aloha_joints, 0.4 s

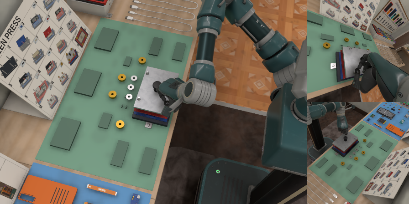R joints 118 26 -107 128 -98 98 -45, 424 -44 82, 0 0 -100, 80 -61 0, 8, tips 18 30 106, 18 63 108, 6 44 66, -10 42 59, -22 40 54. Torso joints 590. Base. Camera 351 498 1051, 11 -48 -87, -97 -26 2
[2.058, 0.457, -1.864, 2.237, -1.718, 1.716, -0.786, 0.09, 0.018, 0.030, 0.106, 0.018, 0.063, 0.108, 0.006, 0.044, 0.066, -0.010, 0.042, 0.059, -0.022, 0.040, 0.054, 0.590, 0.000, 0.000, 0.000]

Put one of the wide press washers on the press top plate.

[2.048, 0.455, -1.873, 2.240, -1.732, 1.712, -0.787, 0.05, 0.017, 0.032, 0.105, 0.018, 0.060, 0.107, 0.006, 0.044, 0.066, -0.010, 0.042, 0.059, -0.021, 0.040, 0.054, 0.590, 0.000, 0.000, 0.000]
